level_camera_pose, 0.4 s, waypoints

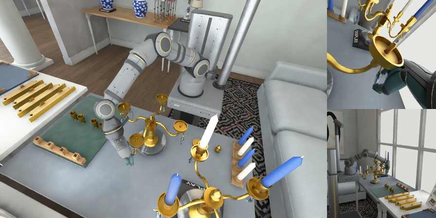R -93 553 283, 10 99 5, 46 0 -89, 12, tips 12 23 104, 13 59 105, 5 37 57. Base. Camera 656, 5 70 71, 100 -7 0
R477638321510599505546500411012t500500500i500500500m500500500 B500500500

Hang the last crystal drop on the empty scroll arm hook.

R476638320510599505546500411017t500497500i500504500
